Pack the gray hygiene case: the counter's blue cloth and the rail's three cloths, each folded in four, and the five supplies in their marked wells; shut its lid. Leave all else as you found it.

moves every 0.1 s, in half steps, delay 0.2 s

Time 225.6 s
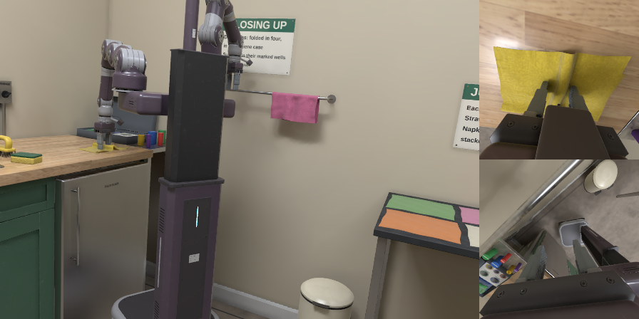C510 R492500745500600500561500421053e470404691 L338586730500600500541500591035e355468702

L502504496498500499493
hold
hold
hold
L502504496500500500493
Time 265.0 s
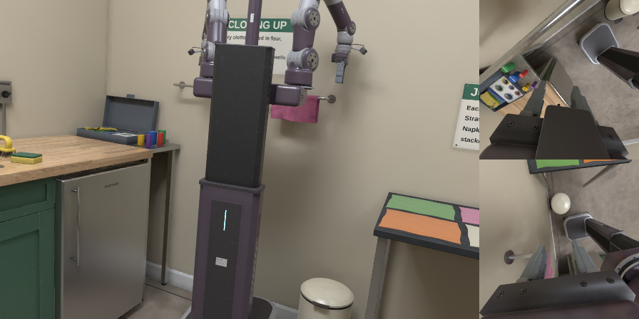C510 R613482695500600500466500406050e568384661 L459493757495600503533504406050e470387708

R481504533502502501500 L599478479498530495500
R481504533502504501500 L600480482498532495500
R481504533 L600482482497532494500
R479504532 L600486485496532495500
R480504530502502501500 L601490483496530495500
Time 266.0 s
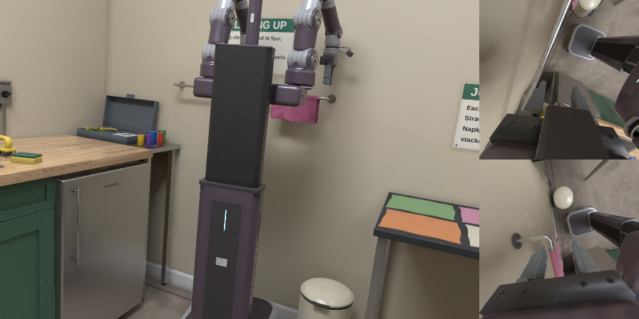C510 R603484713500600499461499408050e571385668 L510486749499600500481500402050e484386702

R474504529502502501497 L603498488499522497497
R472504528502502501497 L600500486499522497500
R471506525502504501500 L596502485499520497500
R467514524 L594508479499516497500
R468522522 L589516476499510497500
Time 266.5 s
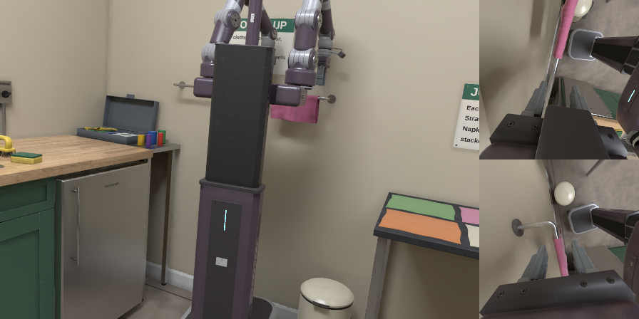C510 R596486721500600500459500409047e571385672 L536486746499600500463500407047e496390706

R472524515500500500500 L572522479
R478522511 L551522484
R487512504 L526514489
hold
hold
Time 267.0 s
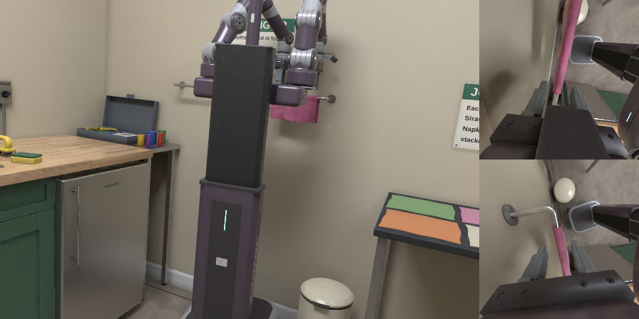C510 R591491725500600500458500409047e571387677 L553491742499600500459499409047e507394709

hold
R496498498
hold
L498500499
R496500498 L496500500
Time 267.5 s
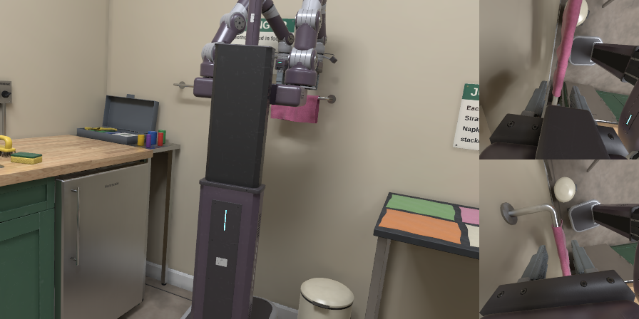C510 R590491725500600500458500409047e571387677 L553491742500600500459500409047e507394709

hold
hold
hold
R496504498 L497504496
R498510499 L497512496
R499518497 L496518498
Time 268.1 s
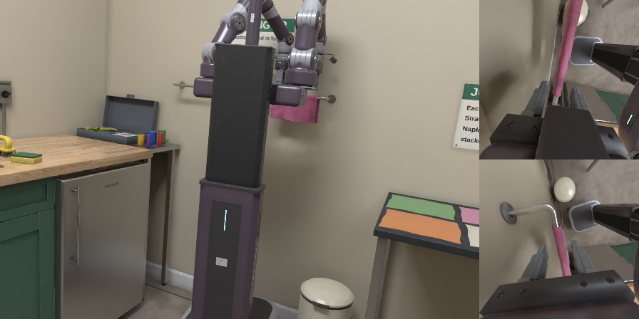C510 R590491725500600500459500409047e571387677 L552492742500600500459500409047e507395709

R499524497500500500497 L498522499500500500497
R497526496 L498526499
R497526496 L498526499
R499526497 L496524498
R497526496 L497524496
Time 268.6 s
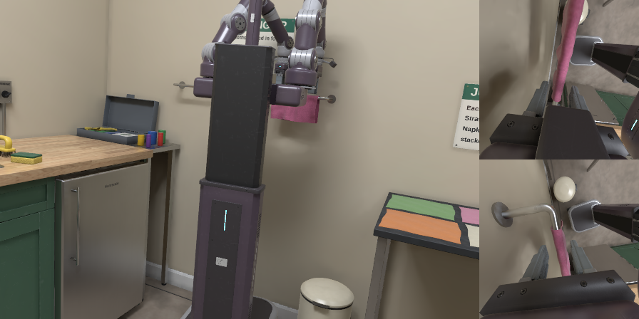C510 R590497725500600500459500409044e573388682 L552498742500600499459499409044e510397711

R497520496 L497520496
R497514496500500500497 L496514498501500498497
R499506497500500500497 L496506498
hold
R496498498
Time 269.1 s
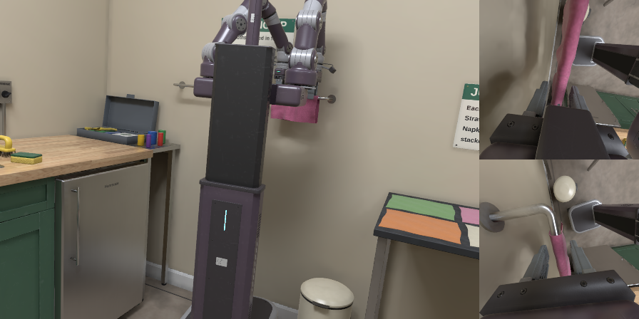C510 R590503724500600499459499409041e575390685 L552503742500600500459500409041e511398712

hold
hold
hold
R498498499500500500496 L496498498500500500496
hold
R498498499501500498496 L497498496500500500496
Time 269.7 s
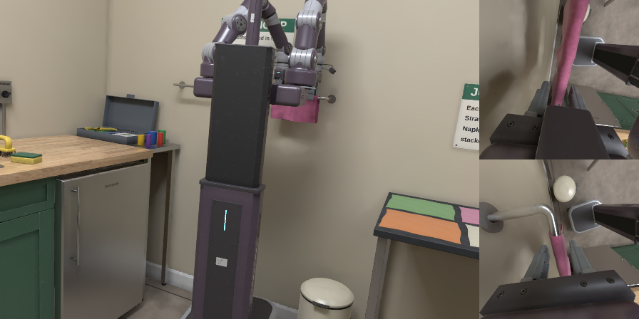C510 R590503724500600500459500409037e575390685 L552503742500600500459500409037e511398712

hold
R497498496500500500496 L498498499500500500496
hold
R496498498500500500496 L498498499500500500496
hold
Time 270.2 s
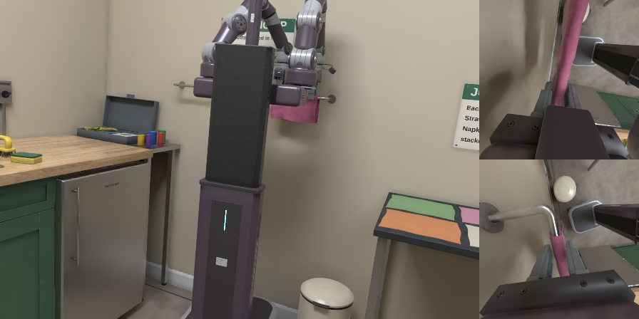C510 R590503724500600500459500409029e575390685 L552503742500600500459500409029e511398712

R496498498500500500496 L497498496502500501496
hold
R499498497500500500496 L496500498500500500496
hold
R498500499500500500496 L498498499500500500496
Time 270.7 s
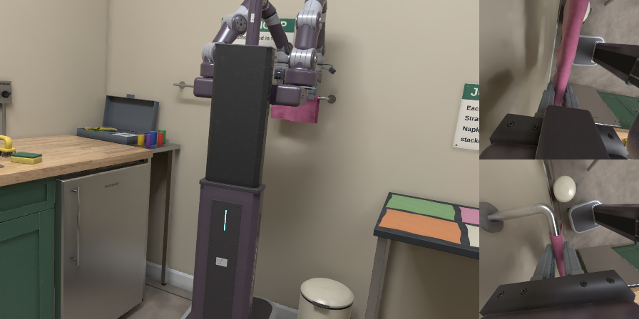C510 R590503724500600500459500409017e575390685 L552503742500600500459500409017e511398712

hold
R496500498500500500496 L498500499
hold
L498500499501500498496
hold
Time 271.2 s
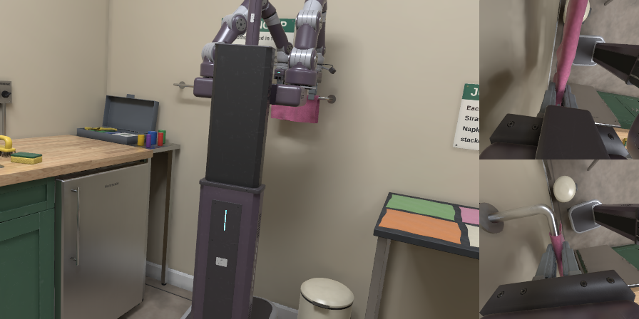C510 R590503724500600500458500409016e575390685 L552503742499600500459500409016e512398712

hold
R496496498 L498498499
R496494498 L496494498
R496490498 L496490498
R496486498 L498488499
R496484498 L498486499
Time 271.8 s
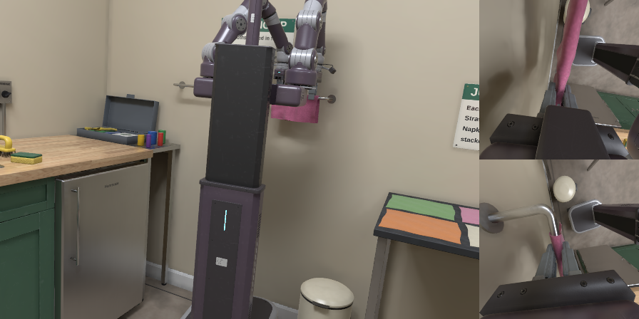C510 R590503724500600499458499409016e575390685 L552503742500600500459500409016e511398712

R496486498 L498486499
R497488496 L496486498
R497488496 L498486499
R496488498 L498488499
R496490498 L498490499
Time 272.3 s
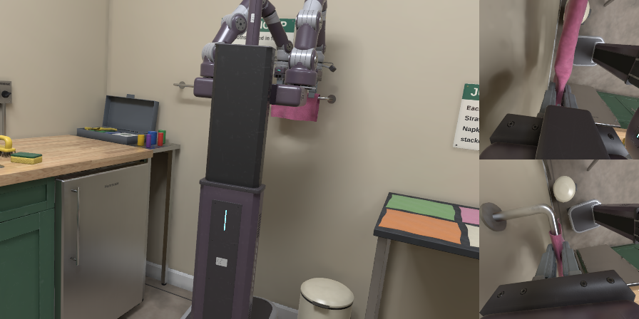C510 R590501724500600500458499409016e574389683 L552500742500600500459500409016e510397711

R497492496500500500505 L498492499
R497496496500500500505 L498492499500500500505
R497496496500500500505 L498492499
R498496499500500500505 L496494498500500500505
R498496499500500500505 L496498498500500500505
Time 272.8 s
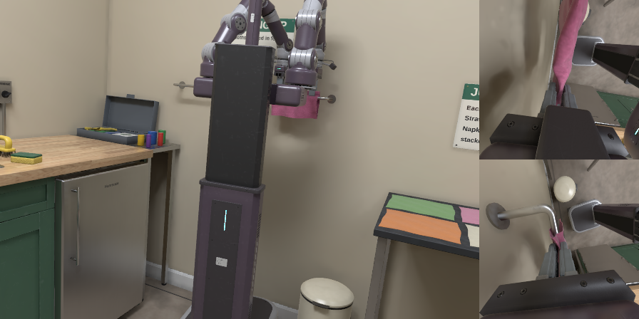C510 R590498724500600500458500409007e573388682 L552498742500600500459500409012e509396710

R498496499500500500505 L498496499500500500505
R496494498500500500505 L498496499500500500505
R496494498 L498496499
L496498498500500500505
hold
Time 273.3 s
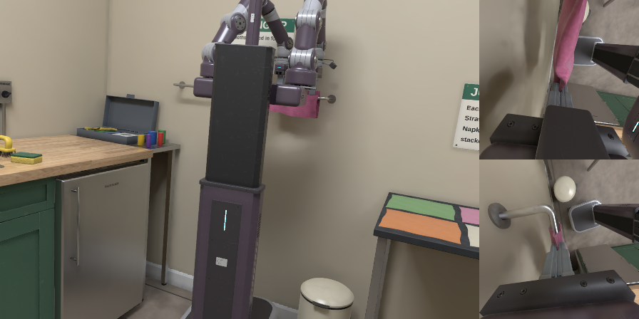C510 R590497724500600500458500409003e573388681 L552497742500600500459500409004e509396710

L497500496
hold
hold
R499498497
hold
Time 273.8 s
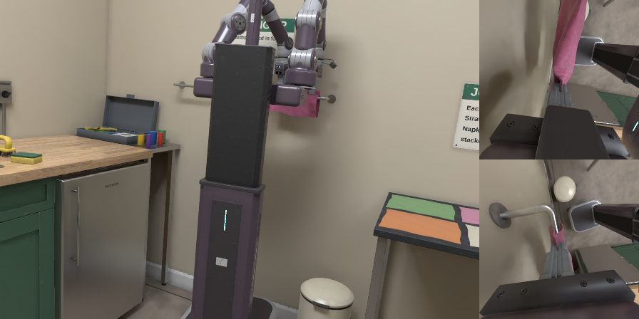C510 R590497724500600500458500409003e573388681 L552497742500600500459500409002e509396710

hold
hold
hold
hold
hold
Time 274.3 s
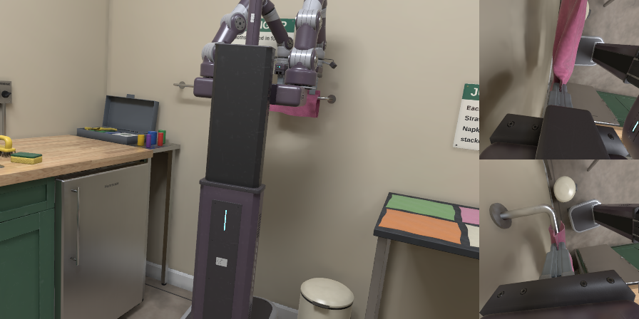C510 R591497724500600500458500409003e573388681 L552497742500600500459500409002e509396710

hold
hold
hold
hold
hold
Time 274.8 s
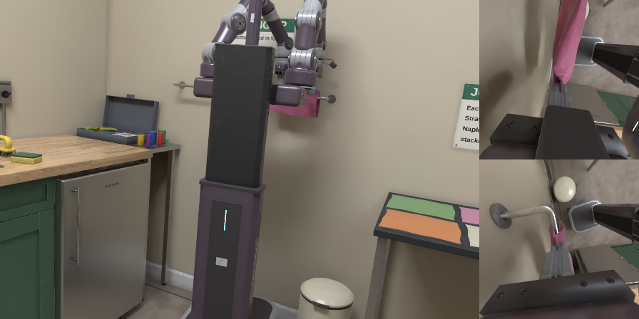C510 R591497724500600500458500409003e573388681 L552497742500600500459500409002e509396710

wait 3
R496488498503500499500 L497490496503500499500
R496478498505500498500 L497480496505500498500
R496466495509500496500 L496466495506500497500
R496458495510500494500 L496458495509500496500
R496454495512500495500 L494454495513500493500
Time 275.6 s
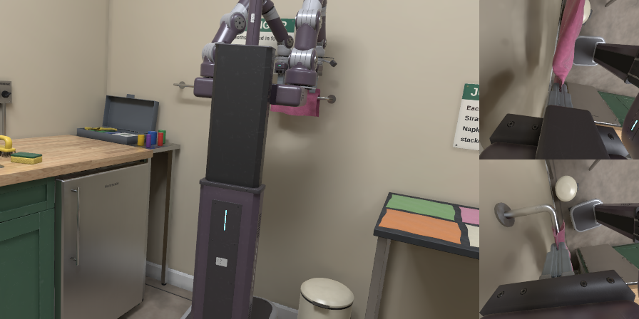C510 R590493724501600504458504409002e571387676 L552493742501600503459503409002e506394708

R497454496514500494500 L497454494515500492500
R497456494518500491500 L497454494518502491500
R495456493521500490500 L495454493521502490500
R494454490521500490500 L494456490523500491500
R493456487521500490500 L493456487523500491500
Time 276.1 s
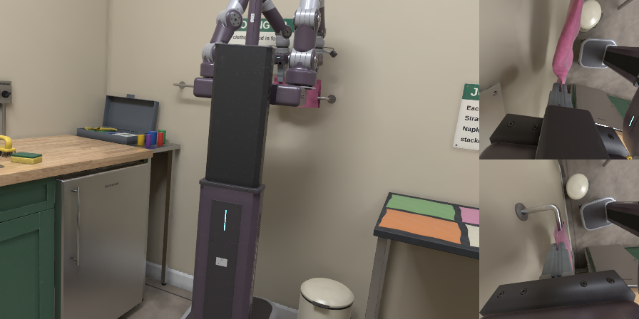C510 R590482724508598518459520411002e565384661 L552481741509598517459519411002e497388699

R493464487518500491500 L495464488518500491500
R495474493513500493500 L496474491513500493500
R497486496 L496486498
hold
hold
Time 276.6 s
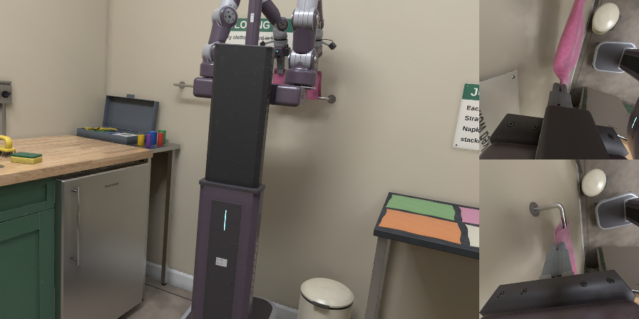C510 R589474721515594531461534414002e561385647 L550473738514594531461534415002e489385693

hold
hold
R496498498502500501500
L497498496
hold
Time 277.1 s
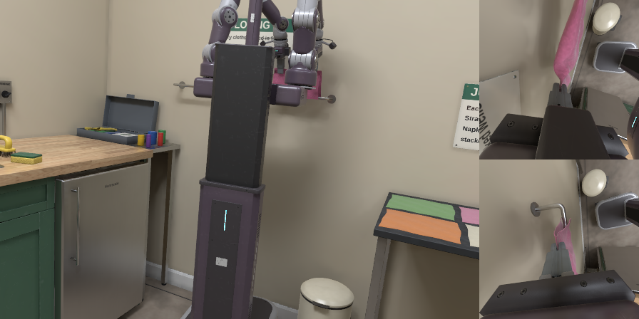C510 R589474721514594531461534415002e560385647 L551474739514594531461534414002e489385693

hold
hold
hold
B495505508
B486516523
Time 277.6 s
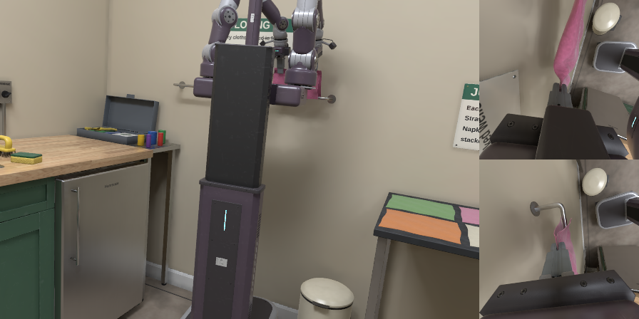C510 R589474721514594531461534415002e560385647 L551473738514594531461534414002e489385693

B475528541
R481494493 L480496492 B467536553
B463539559
B465537556
B472531546
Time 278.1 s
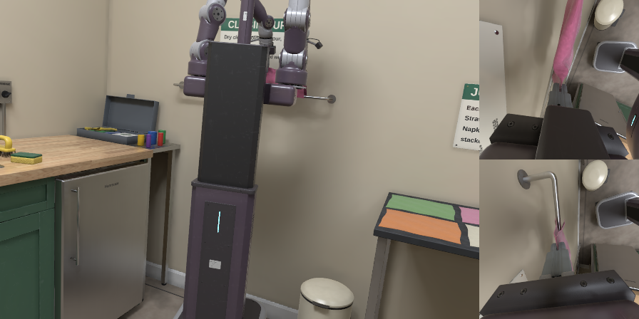C510 R562474722509594533474534410002e545385643 L521474734510594532474534410002e467385679

B482519529
B494507513
B502503510
B507508519
B509515534
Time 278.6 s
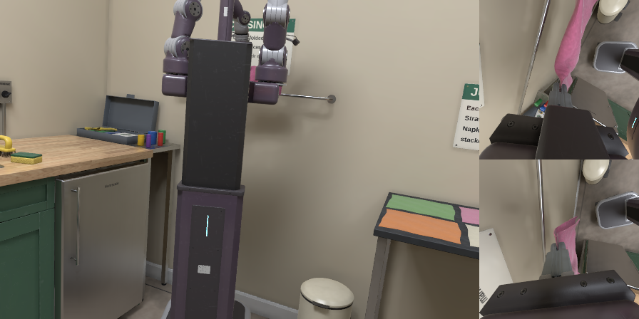C510 R544474721506594534483535408002e534385643 L503473728506594534483534408002e455385670

B511520546
B513525557
B516529566
B517532573
B518534577
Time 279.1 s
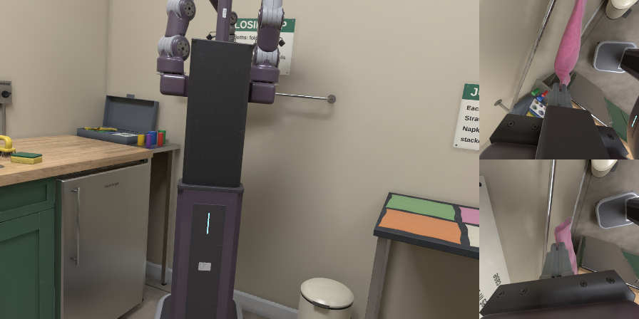C510 R517473736500594534499534406002e523385657 L475473736501594534500534406002e439385669

B518535579
B519534580
B518533578
B517532573
B516530567
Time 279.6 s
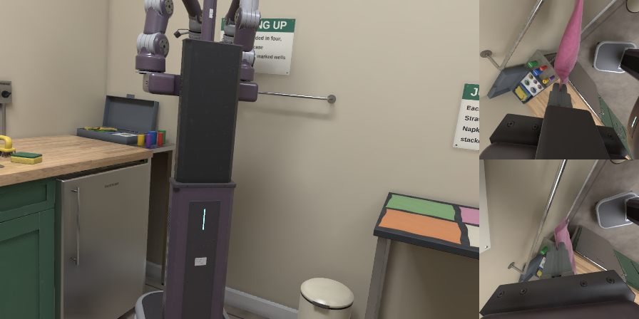C510 R472474750490594533526534410002e499385675 L432474738491594533526534410002e415385663

B514526559
B512521549
B509516537
B506510525
B503505512
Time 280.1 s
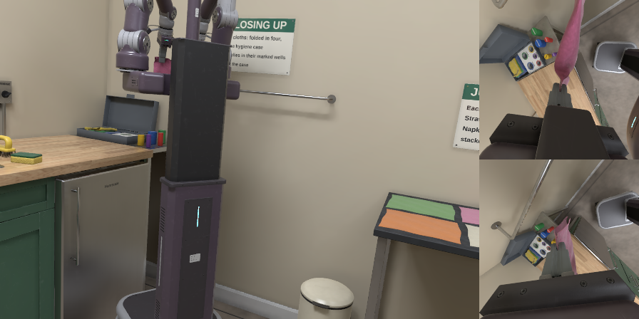C510 R438474751484594530543534417002e480385683 L401474731485594530543534417002e400385655

hold
hold
hold
hold
hold
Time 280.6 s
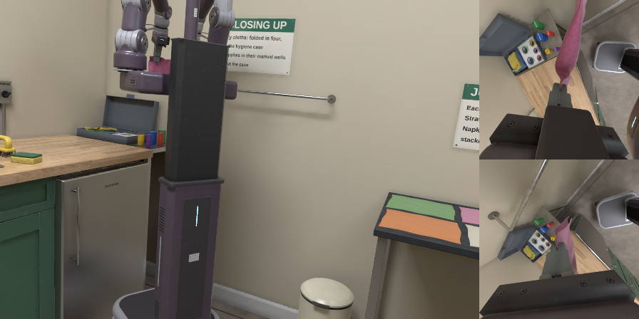C510 R435474751483594530545534417002e478385684 L399474731484594530545534417002e398385654

hold
R498502499 L498502499
R501514498e500516500 L501514498e500516500
R501532498e501534498 L501532498e500534500
R501546498e500546500 L501546498e500546500
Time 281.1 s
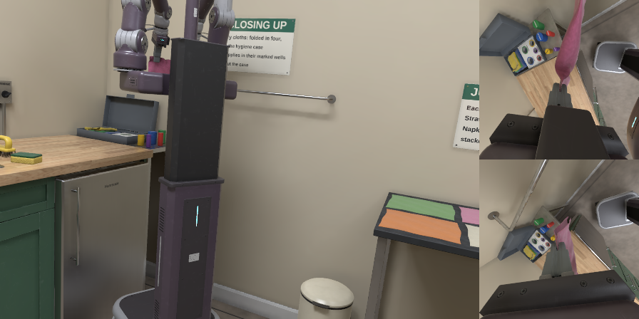C510 R435475751483594530545534417002e477385684 L398475731484594530545534417002e398386654

R498554499e497544505 L498554499e500546504
R498550499e497544505 L498550499e500544504
R498542499e500542500 L498544499e500542500
R499538497e501542498 L499540497e500542500
R499538497e501542498 L499538497e499542497
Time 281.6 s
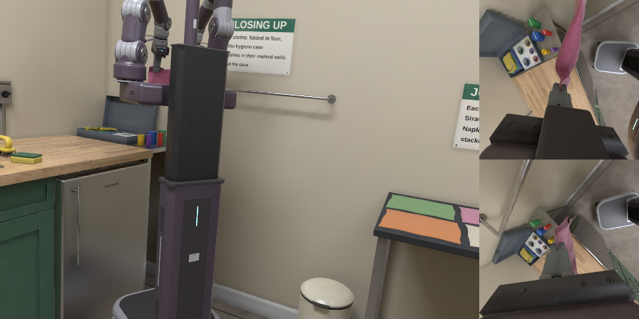C510 R435488751483594530545534417002e477397684 L398488731484594530545534417002e398398655

R499526497e504544493 L499526497e499540493
R500512500 Le499524493
L501500498
hold
R499500497
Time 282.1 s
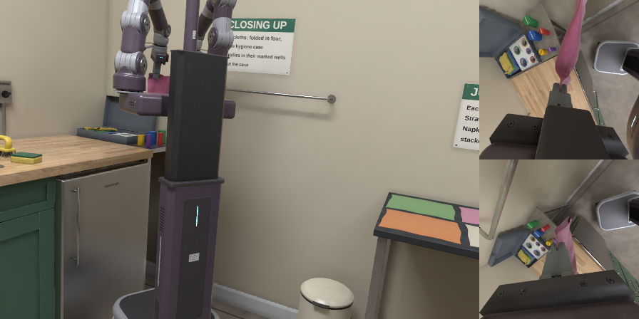C510 R435494751483594530545534418002e478405683 L398493730484594530545534418002e398405654

hold
L498500499
hold
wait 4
R481504497502498501500 L483504493502498501500
R458510494502494501500 L463510490502494501500
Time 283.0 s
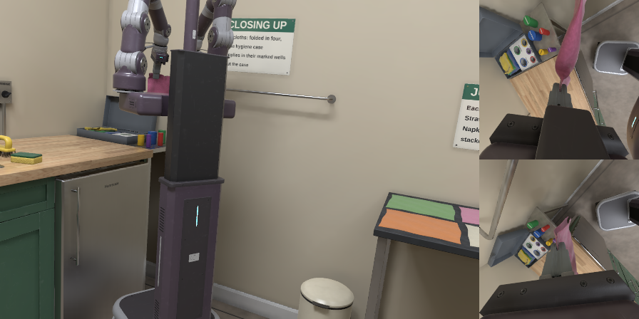C510 R435494751483594530545534417002e478405683 L398494731484594530545534417002e398405654

R431518494504490502500 L440518485504490502500
R415524494504488505500 L424524481504488505500
R406528494504486505500 L416528479504486505500
R406528494504486505500 L418528480504486505500
R408530495506486505500 L419530483506486505500
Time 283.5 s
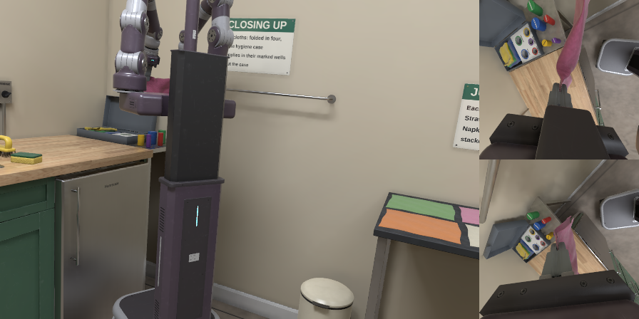C510 R418499750480593531551537422002e471404694 L383499727480593531551537423002e395405653

R410532496506486505500 L421530484506486505500
R411532499506486505500 L424532485504486505500
R410532503505486507500 L425532488504486505500
R410534503503486506500 L426534491506486505500
R411536506505486507500 L426536491505486507500
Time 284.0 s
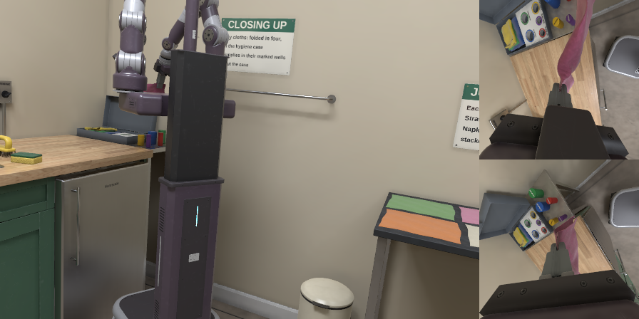C510 R395507750473590533558543431002e453408704 L363507723473591532559542431002e390406657

R411538506505484507500 L428538492503486506500
R413540507505484507500 L428538492503486506500
R415540508505486507500 L429538493506484505500
R417540509505486507500 L430540495506484505500
R417538509505486507500 L434540497505486507500
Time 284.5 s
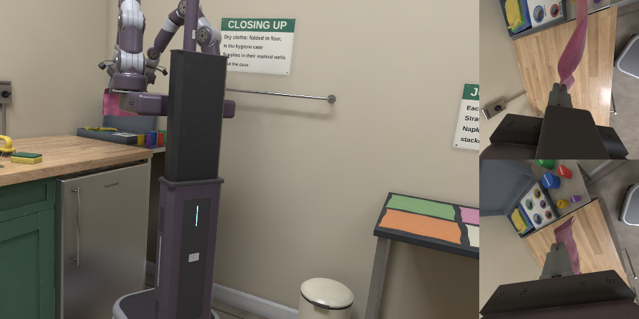C510 R371518752465588532565548441002e435417711 L343518722465588532565548441002e382413664

R417540513506486505500 L433540499505486507500
R417542516505486507500 L434542502505486507500
R417542516505486507500 L435542504505486507500
R417540516504486509500 L436542505505486507500
R417540517504486509500 L437542503504486509500
